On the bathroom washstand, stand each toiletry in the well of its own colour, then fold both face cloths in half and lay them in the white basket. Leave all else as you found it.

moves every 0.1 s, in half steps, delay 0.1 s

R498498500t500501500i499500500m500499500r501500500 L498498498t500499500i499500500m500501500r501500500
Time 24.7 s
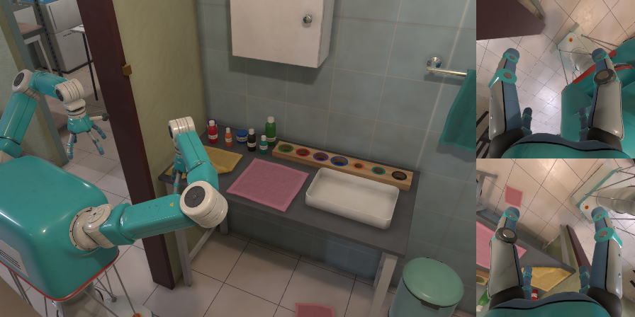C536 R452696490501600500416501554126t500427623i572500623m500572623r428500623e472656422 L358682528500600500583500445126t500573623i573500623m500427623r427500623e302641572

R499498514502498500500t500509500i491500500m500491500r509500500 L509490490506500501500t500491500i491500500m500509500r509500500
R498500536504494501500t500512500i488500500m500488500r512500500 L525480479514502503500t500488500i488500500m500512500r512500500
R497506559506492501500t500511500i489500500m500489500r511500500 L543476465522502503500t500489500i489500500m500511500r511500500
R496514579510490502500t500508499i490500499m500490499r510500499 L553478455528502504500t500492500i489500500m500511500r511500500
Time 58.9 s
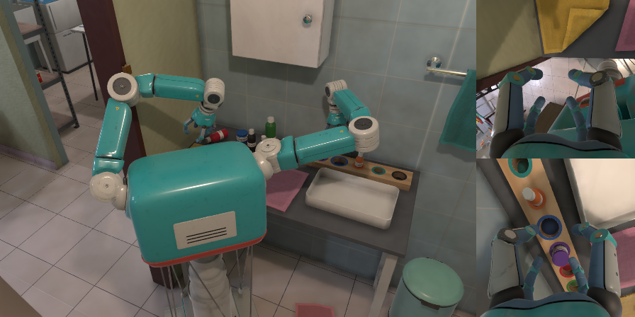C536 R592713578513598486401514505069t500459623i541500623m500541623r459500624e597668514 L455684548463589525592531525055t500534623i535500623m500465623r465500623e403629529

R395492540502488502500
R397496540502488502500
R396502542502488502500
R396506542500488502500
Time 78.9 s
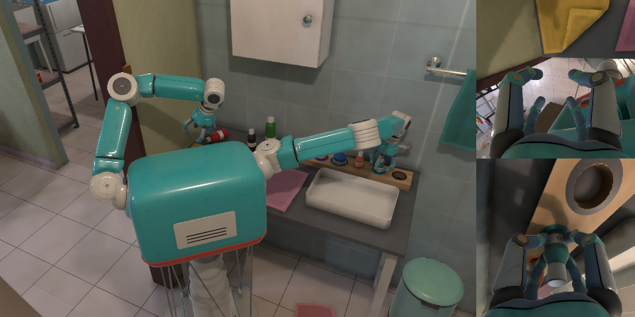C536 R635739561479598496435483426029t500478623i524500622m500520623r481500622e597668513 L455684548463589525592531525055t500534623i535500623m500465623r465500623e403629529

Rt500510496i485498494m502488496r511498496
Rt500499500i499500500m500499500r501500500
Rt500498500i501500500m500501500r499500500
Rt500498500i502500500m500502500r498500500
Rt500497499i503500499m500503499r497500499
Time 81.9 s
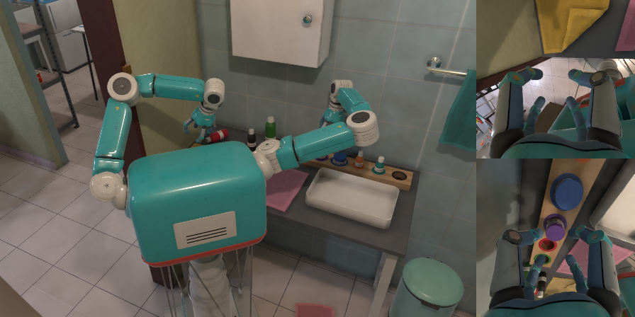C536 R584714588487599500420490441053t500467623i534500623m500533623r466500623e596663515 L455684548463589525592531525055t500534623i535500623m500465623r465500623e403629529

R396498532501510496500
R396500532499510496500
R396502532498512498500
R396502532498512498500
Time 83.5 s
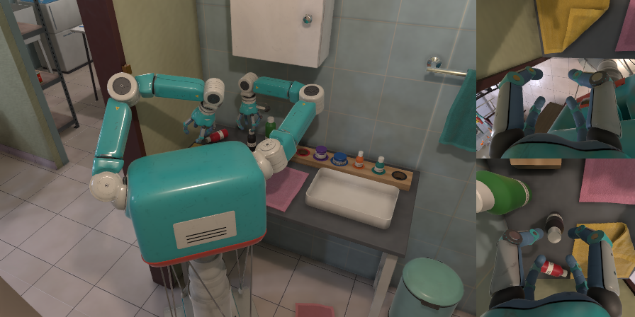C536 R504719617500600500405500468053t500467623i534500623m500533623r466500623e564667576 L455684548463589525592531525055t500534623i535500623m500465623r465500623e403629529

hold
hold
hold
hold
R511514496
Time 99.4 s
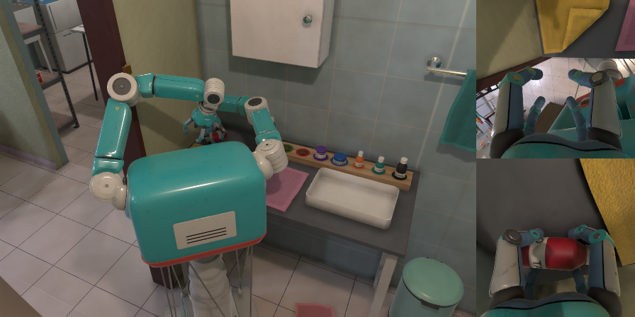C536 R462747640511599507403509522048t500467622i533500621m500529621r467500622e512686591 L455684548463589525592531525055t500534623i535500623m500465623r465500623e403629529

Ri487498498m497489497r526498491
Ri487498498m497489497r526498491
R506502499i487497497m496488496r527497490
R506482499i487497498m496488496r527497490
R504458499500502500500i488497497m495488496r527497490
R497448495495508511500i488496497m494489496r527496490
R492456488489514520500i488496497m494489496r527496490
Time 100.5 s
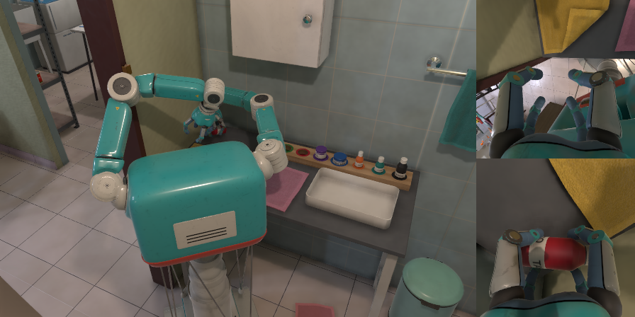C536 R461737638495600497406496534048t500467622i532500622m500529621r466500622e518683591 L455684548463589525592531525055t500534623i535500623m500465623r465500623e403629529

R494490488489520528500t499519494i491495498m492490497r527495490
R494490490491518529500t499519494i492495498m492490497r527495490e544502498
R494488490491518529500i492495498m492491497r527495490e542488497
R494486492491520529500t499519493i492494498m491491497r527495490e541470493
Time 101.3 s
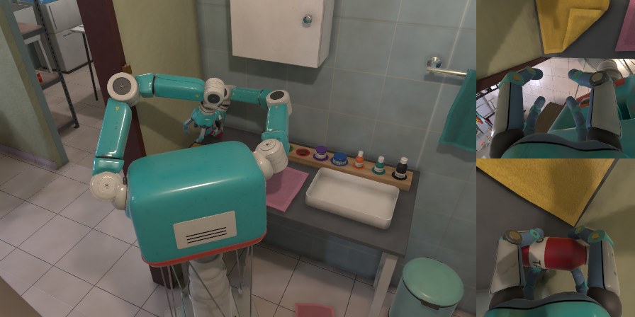C536 R457733634452588492428466561048t500467623i533500621m500529620r467500622e535678590 L455684548463589525592531525055t500534623i535500623m500465623r465500623e403629529

R498490500499520531500t499519493i494493499m490492497r527494490e543502491
R496490499499520531500t499519493i494493499m490492497r527494490e541506491
R496492499500518529500t499519493i493493498m490492497r526494490
R496494499502518529500t499519494i493493499m490492498r526493490
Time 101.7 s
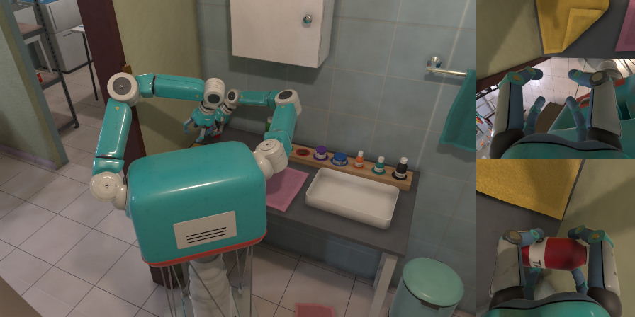C536 R455731634433574499447453571049t500467623i533500622m500529620r467500622e544678588 L455684548463589525592531525055t500534623i535500623m500465623r465500623e403629529

R498492500504520530500t499519494i494493499m490492498r526493490e535512490
R498492498504520530500t499519494i494492499m490493498r526493490e531508489
R498494498504518530500t499519493i494492498m490493498r526493490e531518489
R498496498505518530500t499519493i494492498m490493498r526493490
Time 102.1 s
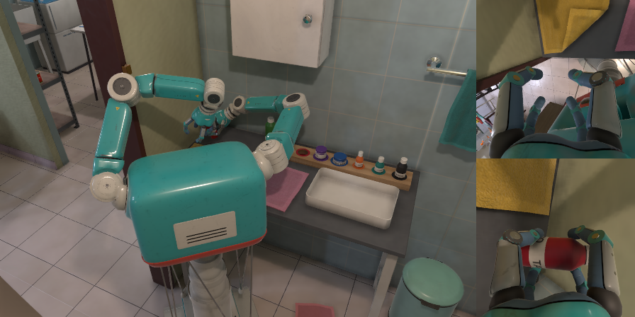C536 R454730635419558511469443576049t500467623i533500622m500529620r467500622e552681585 L455684548463589525592531525055t500534623i535500623m500465623r465500623e403629529

R498500498505518530500t499519493i494492498m490493498r526493490e529538488
R496494499508520528500t499519493i494492499m490493498r526492490
R497500497510520527500t499519493i494491499m490493498r526492490
R497504497510518529500t499519493i494491499m490494498r526492490
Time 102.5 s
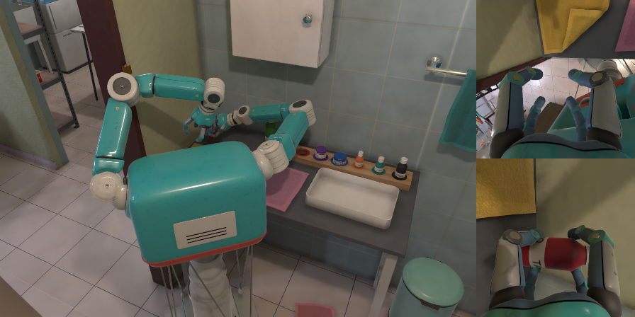C536 R453729635411538525493436576049t500467623i533500621m500529620r466500622e558688583 L455684548463589525592531525055t500534623i535500623m500465623r465500623e402629529

R498504498510518529500t499519493i494491498m490494498r526492490
R498504498510518527500t499519493i494491498m490494498r526492490
R497510497510516521500t499519493i494491498m490494498r526491490
R498518498507512514500t499519493i494490499m490494498r526491490
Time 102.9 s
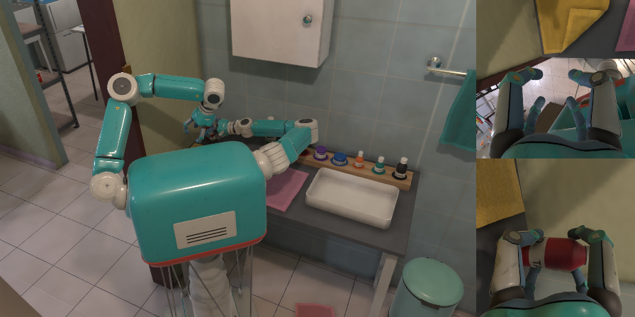C536 R453730635410517539517431571049t500467623i533500621m500529620r466500622e562708578 L455684548463589525592531525055t500534623i535500623m500465623r465500623e402629529

R500512498t499519493i494490499m490494498r526491490
Rt499519493i494490499m490494498r526491490
Ri494490499m490494499r526491490
Ri494490499m490494499r526491490
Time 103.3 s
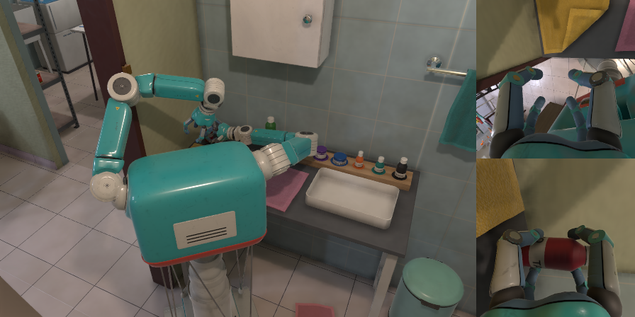C536 R453733636411510544525430567049t500467623i533500621m500529620r466500622e562717575 L455684548463589525592531525055t500534623i535500623m500465623r465500623e403629529

R500500498i494490499m490494499r526491490
R500504498t499519493i494490499m490494498r526491490
R500508498t499519494i494490499m490494498r526491490
R500506500t499519493i494490498m490494498r526491490
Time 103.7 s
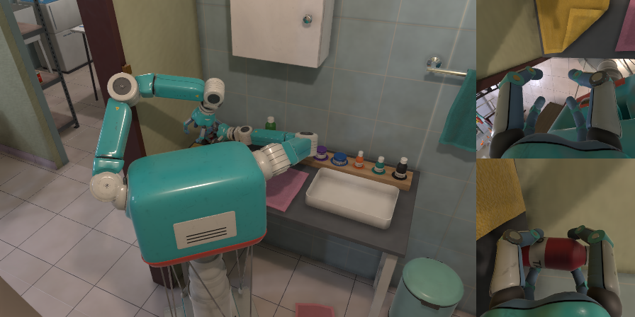C536 R453733636411511544525430567049t500467623i533500621m500529621r466500622e562718574 L455684548463589525592531525055t500534623i535500623m500465623r465500623e403629529

R500500500t499519493i494490498m490494498r526491490
Rt499519493i494490498m490494498r526491490
Rt499519493i495490499m490494498r526491490
Rt499519493i495490499m490494498r526491490
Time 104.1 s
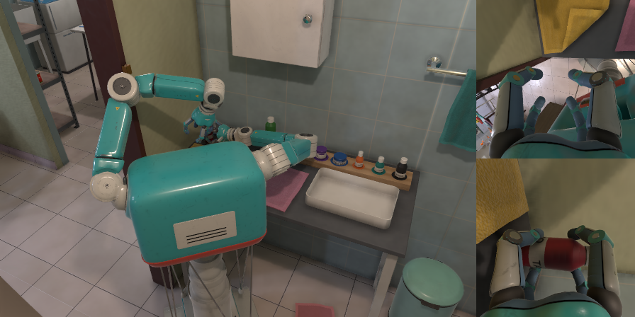C536 R453735636411510544525430567049t500467623i533500621m500529620r466500622e561719574 L455684548463589525592531525055t500534623i535500623m500465623r465500623e403629529

Rt499519493i495490499m490494498r526491490
R500498498i494490499m490494499r526491490
R500504498i494490499m490494499r526491490
R500508498i494490499m490494499r526491490
R500508498t499519493i494490499m490494498r526491490
R500508498t499519494i494490499m490494498r526491490
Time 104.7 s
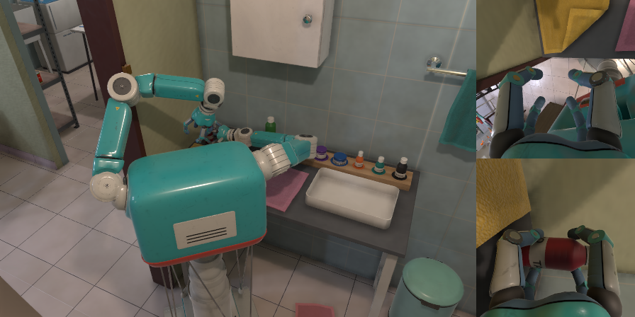C536 R453736636411510544525430567049t500467622i533500621m500530621r467500622e561720574 L455684548463589525592531525055t500534623i535500623m500465623r465500623e403629529

R500496498t499519494i494490499m490494498r526491490
Rt499519494i494491499m490493498r526491490
Rt499519493i494490498m490493498r526491490
Rt499519493i495490498m490494498r526491490
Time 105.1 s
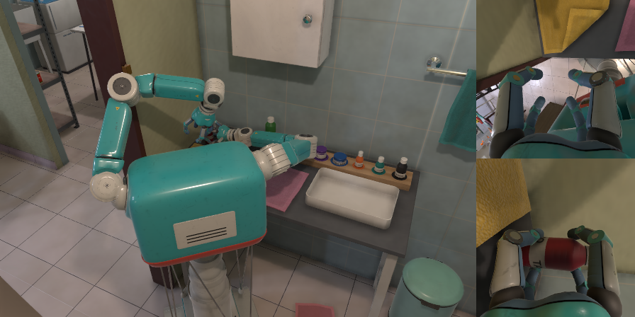C536 R453736636411511544525430567049t500467623i532500622m500529621r466500622e561720574 L455684548463589525592531525055t500534623i535500623m500465623r465500623e403629529

Rt499519493i494490498m490494498r526491490
Rt499519493i495490499m490494498r526491490
Rt499515495i496495499m494495499r523495492
Rt500506499i498497500m497498500r509497499
Rt500499500i501500500m500501500r499500500
Rt500498500i502500500m500502500r498500500
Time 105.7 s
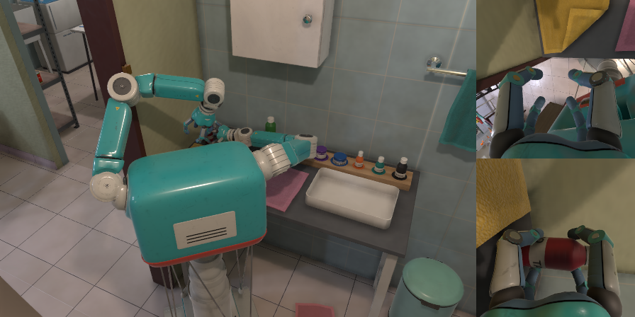C536 R453736636411511544525430567051t500466623i533500622m500530621r465500623e561720574 L455684548463589525592531525055t500534623i535500623m500465623r465500623e403629529

Rt500497500i503500500m500503500r498500500
Rt500497500i504500500m500504500r497500500
Rt500488500i512500501m500514501r489500500
Rt500484500i512500501m500517502r484500500
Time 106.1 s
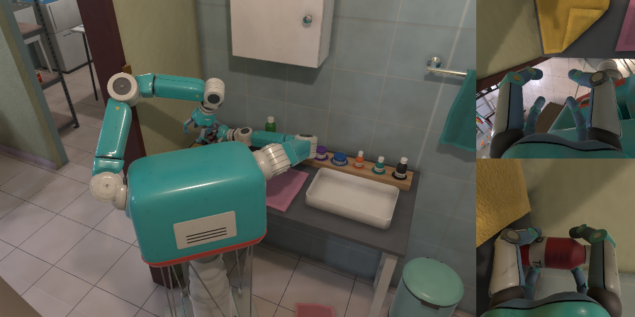C536 R453736636411511544525430567057t500463623i536500622m500533621r463500623e561720574 L455684548463589525592531525055t500534623i535500623m500465623r465500623e403629529

Rt500489500i510500501m500513502r484500500
Rt500496500r494500500
Ri503500500r501500500
Rt500501500m500501500
hold
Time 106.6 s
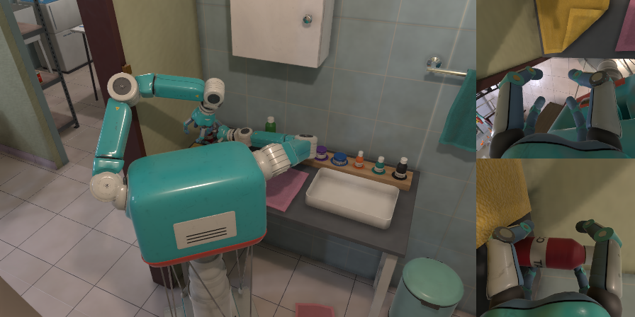C536 R453736636411510544525430567084t500451623i548500623m500548623r451500623e561720574 L455684548463589525592531525055t500534623i535500623m500465623r465500623e403629529

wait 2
R500496498
R502494498
R514490493
R526486485
R535484481
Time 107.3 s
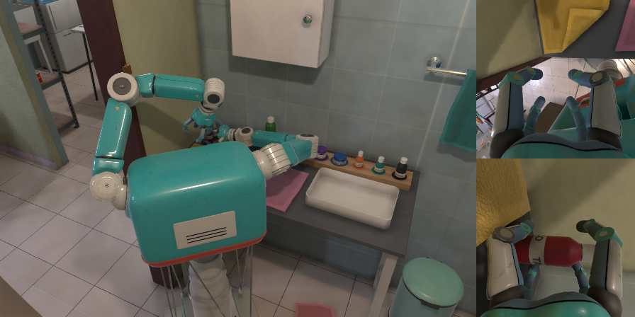C536 R455734634411511544525430567084t500451623i548500623m500548623r451500623e564719572 L455684548463589525592531525055t500534623i535500623m500465623r465500623e403629529

R537484482
R533486483
R524484487
R512466491
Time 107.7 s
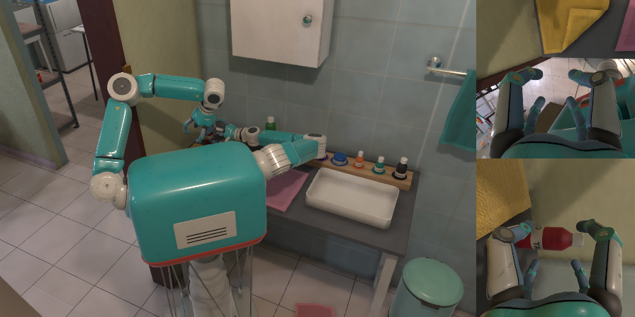C536 R462732631411511544525430567084t500451623i548500623m500548623r451500623e569717569 L455684548463589525592531525055t500534623i535500623m500465623r465500623e403629529

R501444496498502498500t500503500i496500500m500497500r503500500
R485442493494506490500t500512500i488500500m500488500r512500500
R476454488492512482500i487500500r512500500
R474464488489516477500t500504500i497500500m500497500r504500500
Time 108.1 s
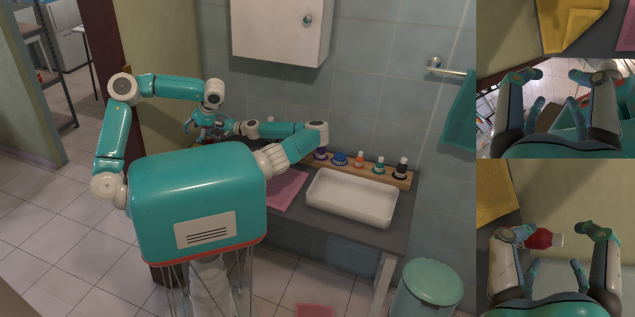C536 R460723630413516546524431569072t500457623i542500623m500543623r457500623e571704572 L455684548463589525592531525055t500534623i535500623m500465623r465500623e403629529

R474470488485518474500t500506499i490500499m500491498r509500498e458378531
R474474488483518474500t500503500i497500500m500497500r504500500
R476478488482518473500t500507499i491500499m500490499r509500499
R479478491481518475500t500513497i482500495m500482495r518500495
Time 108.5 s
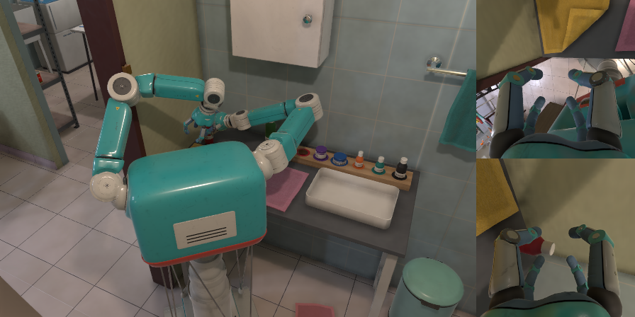C536 R455718627424537554521435573058t500464623i535500623m500535623r465500623e563678579 L455684548463589525592531525055t500534623i535500623m500465623r465500623e403629529

R483480494481518475500t500500501i501500500m500501500r499500500
R487482495479518477500r495500501
R488484497479518477500t500493502i510500503
R490486498478520479500e436430492
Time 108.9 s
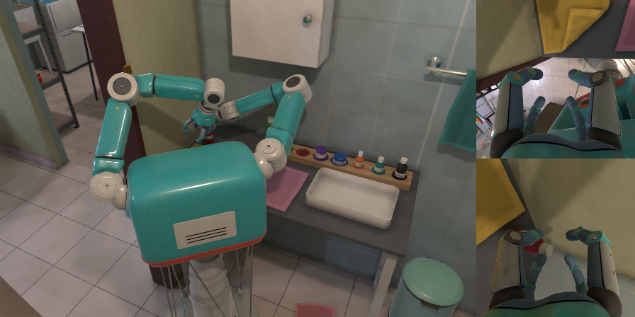C536 R452715627440557557520442579053t500466623i532500622m500532622r468500622e550659580 L455684548463589525592531525055t500534623i535500623m500465623r465500623e403629529

R492486500478520479500e437436488
R495488503476518480500i501500500e443450489
R497490503475518482500
R499490506475520482500
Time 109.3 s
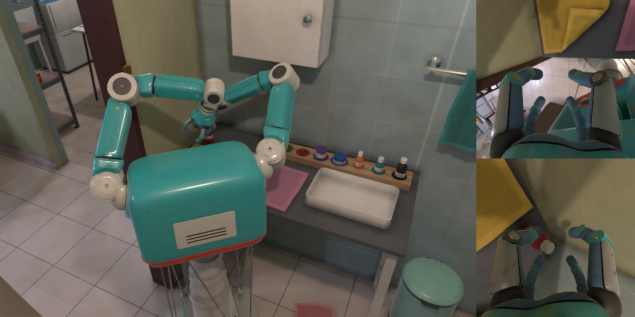C536 R451713627458574553523453585057t500464623i535500623m500535623r465500623e537646578 L455684548463589525592531525055t500534623i535500623m500465623r465500623e403629529

R500492508475520482500
R503494513473518484500
R507496516473518486500
R509496516473518486500
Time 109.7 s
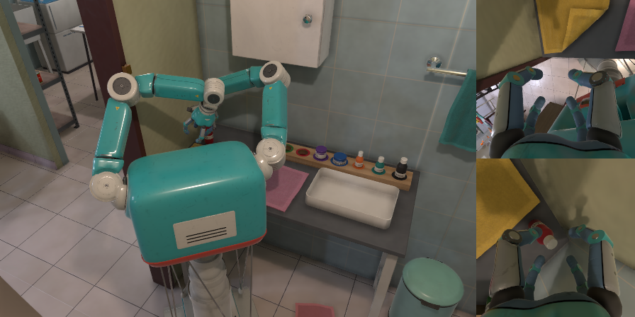C536 R452712630475587542530466589058t500464623i535500623m500535623r465500623e529644579 L455684548463589525592531525055t500534623i535500623m500465623r465500623e403629529

R508496518473518486500
R506500518476516488500
R507506514481512492500
R505506507489508495500
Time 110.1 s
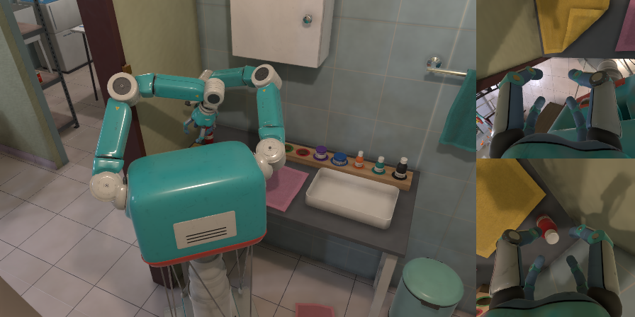C536 R454713634488596527539479590058t500464623i535500623m500535623r465500623e521648582 L455684548463589525592531525055t500534623i535500623m500465623r465500623e403629529

hold
R500498498
hold
hold
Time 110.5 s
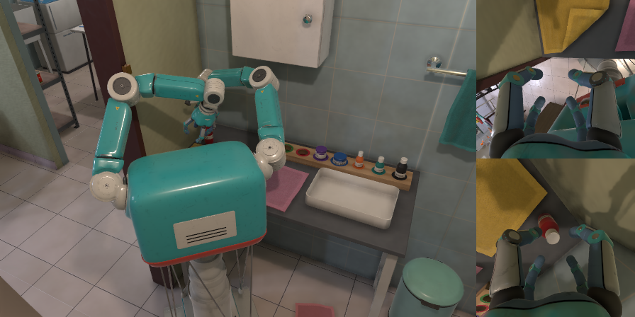C536 R454714634490597524541482590058t500464623i535500623m500535623r465500623e519650583 L455684548463589525592531525055t500534623i535500623m500465623r465500623e403629529

hold
R497512505
R493528511e482514506
R494540509
R500544502
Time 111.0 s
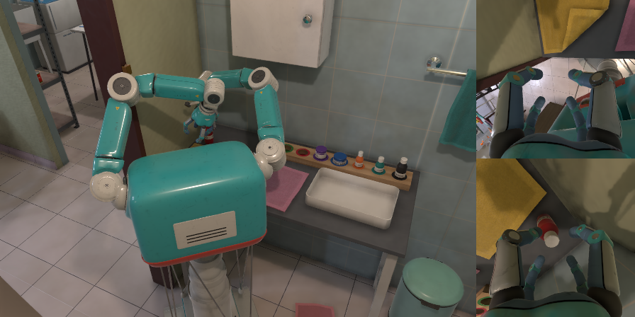C536 R453717636490597524541482590058t500464623i535500623m500535623r465500623e517652583 L455684548463589525592531525055t500534623i535500623m500465623r465500623e403629529

R501548496
R500548498t500505499i496500500m500497500r504500500
R500540498i495500500m500496500
R502530498t500505500i495500500r504500500
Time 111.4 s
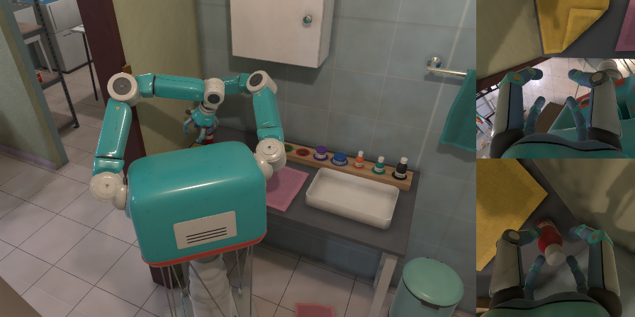C536 R453728636490597524541482590057t500465623i535500623m500535623r465500623e516656585 L455684548463589525592531525055t500534623i535500623m500465623r465500623e403629529

R500512498t500504500i495500500m500496500r504500500
R500502498t500504500i495500500m500496500r504500500
Rt500505500i495500500m500496500r504500500
Rt500499500i495500500m500496500r499500500
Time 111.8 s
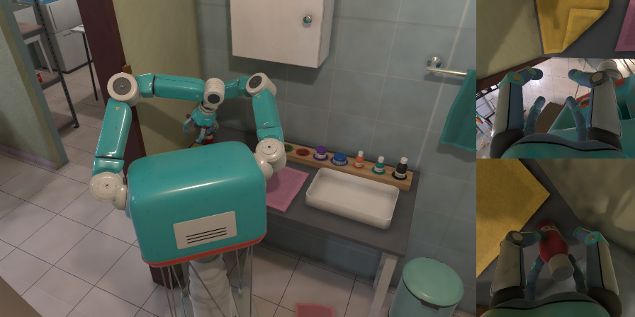C536 R453732636490597524541482590046t500471623i529500623m500530623r470500623e516658586 L455684548463589525592531525055t500534623i535500623m500465623r465500623e403629529

Ri495500500m500496500
Ri495500500m500496500
Ri495500500m500496500
Ri499500500m500501500
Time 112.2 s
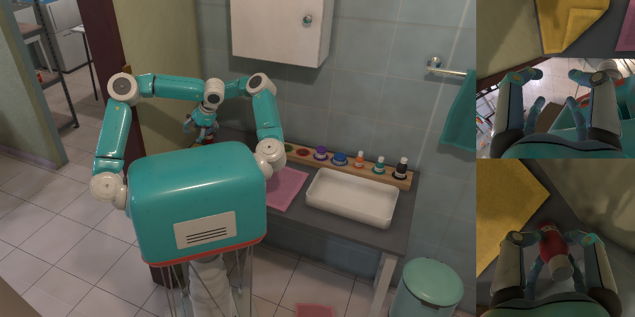C536 R453732636490597524541482590043t500470623i524500623m500526623r469500623e516658586 L455684548463589525592531525055t500534623i535500623m500465623r465500623e403629529

Rt500507498i490500496m500491497r511500497
Rt500514495i480500490m500481492r521500493
Rt500519492i474500485m500474487r527500488
Rt500517493i475500486m500476488r526500489
Ri476500487
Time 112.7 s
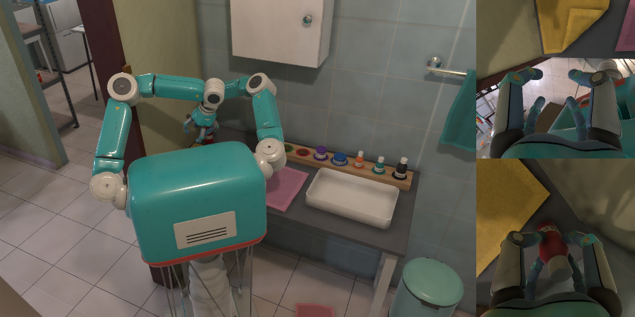C536 R453732636490597524541482590038t500473622i522500622m500524622r470500623e516658586 L455684548463589525592531525055t500534623i535500623m500465623r465500623e403629529

hold
hold
R510478494500502500500
R525462489500504500500
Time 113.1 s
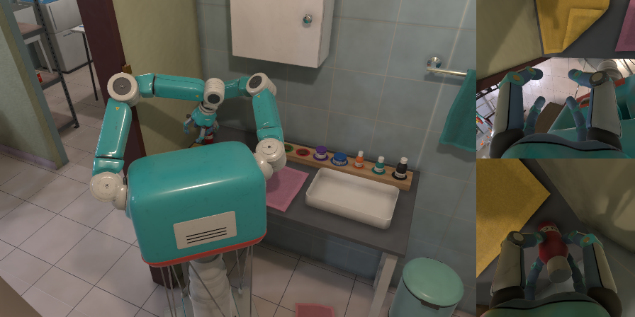C536 R453732636490597524541482590038t500473622i521500622m500524622r470500622e516658586 L455684548463589525592531525055t500534623i535500623m500465623r465500623e403629529

R554460479500506500500e549458483
R579468469500510498500
R593474462500512498500
R598478459498512500500
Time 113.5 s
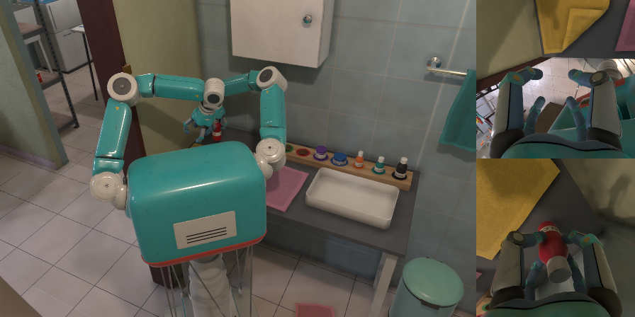C536 R466725631492597525546482587038t500473622i521500622m500524622r470500622e526651583 L455684548463589525592531525055t500534623i535500623m500465623r465500623e403629529

R599480455498512500500
R599482453498512500500
R597486450498510500500e586484454
R596488450498510498500
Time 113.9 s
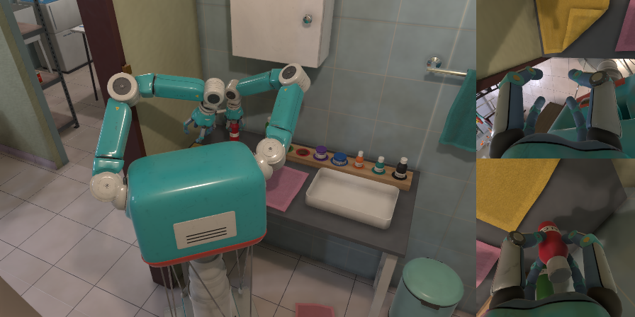C536 R488722622494597524553483583038t500473622i521500622m500524622r470500622e546646575 L455684548463589525592531525055t500534623i535500623m500465623r465500623e402629529

R594490448498510498500
R596492448498510500500e597526444
R597492450498510500500e596536438
R597492450498510498500i477500488r526500488
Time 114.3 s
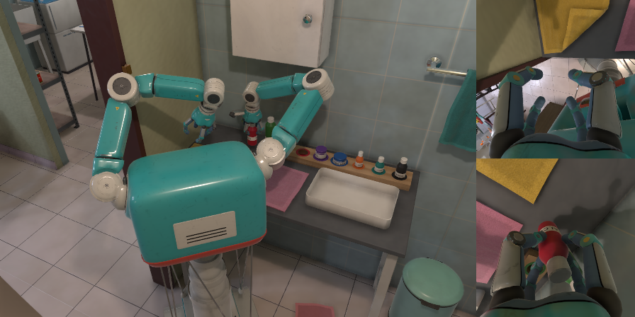C536 R508721611496597524559483579038t500473622i521500622m500524622r470500622e566647563 L455684548463589525592531525055t500534623i535500623m500465623r465500623e403629529

R597492452498510498500
R598492457498512500500
R603492464498512500500
R604492468498510500500
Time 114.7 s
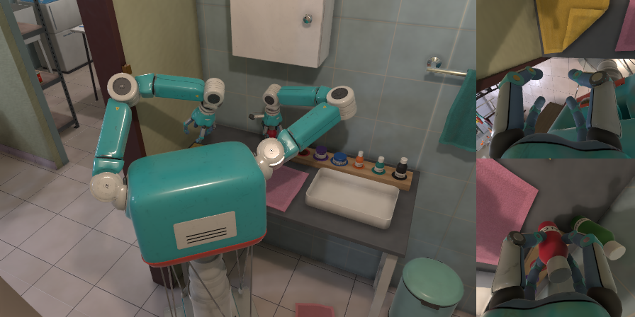C536 R530720601498597523565484574038t500473622i521500622m500524622r470500622e585656547 L455684548463589525592531525055t500534623i535500623m500465623r465500623e402629529

R604492475498510498500
R605494479498512498500
R598496485498512500500
R583500488498510500500
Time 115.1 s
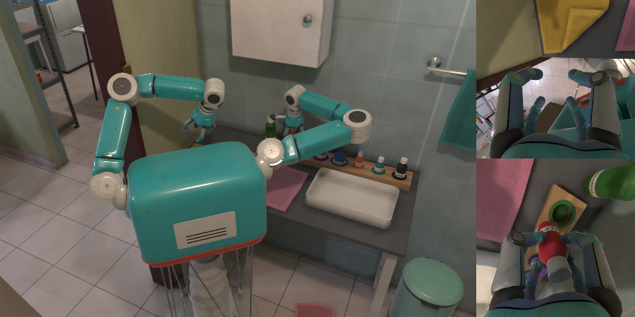C536 R552719597501597523571484569038t500473622i521500622m500524622r470500622e596670529 L455684548463589525592531525055t500534623i535500623m500465623r465500623e402629529

R557510493
R532518495
R513514499500502500500
R502504498
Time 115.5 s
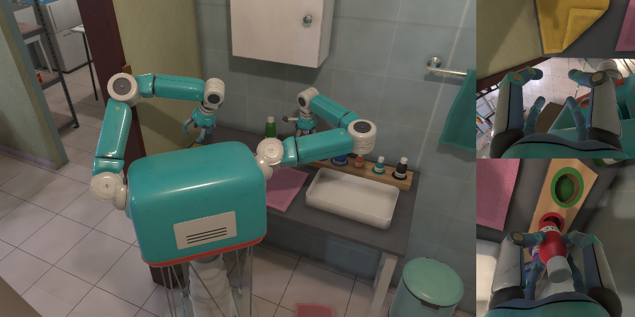C536 R563722595501598522573484566038t500473622i521500622m500524622r470500622e598676521 L455684548463589525592531525055t500534623i535500623m500465623r465500623e403629529

hold
hold
R498504508498500500500i478500489m499477488
R496510516
R496514518496500501500
